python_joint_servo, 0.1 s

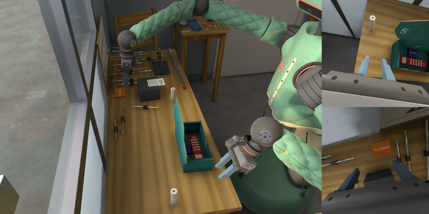R joints 107 11 -107 70 -75 76 -140, 934 95 901, 14 4 -99, 29 -96 0, 94. L joints 122 116 -103 140 73 -85 38, 451 606 899, 52 13 -84, 25 -97 0, 32. Torso joints 463. Camera 549 1139 1601, 15 -76 -64, -98 -17 -2
right.servo_j([1.867, 0.190, -1.867, 1.226, -1.316, 1.331, -2.449])
right.gripper.move(0.094)
left.servo_j([2.132, 2.022, -1.790, 2.440, 1.277, -1.491, 0.657])
left.gripper.move(0.032)
torso.move(0.463)

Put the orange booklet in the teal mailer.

right.servo_j([1.833, 0.166, -1.875, 1.109, -1.310, 1.335, -2.540])
